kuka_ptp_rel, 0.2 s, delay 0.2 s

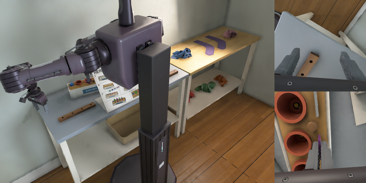R joints 80 4 -111 50 -66 6 73, 570 -49 117, 0 0 -100, -92 40 0, 3. L joints 79 64 -99 91 -70 -5 43, 463 370 156, 0 0 -100, 96 28 0, 75. Torso joints 870. Base. Camera -640 667 985, 56 -58 -59, -73 -68 -4

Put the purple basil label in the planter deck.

R: PTP_REL {A1 -0.49, A2 -0.33, A3 -0.22, A4 -0.81, A5 0.37, A6 0.06, A7 -0.33}
R: GRIP(0.0)
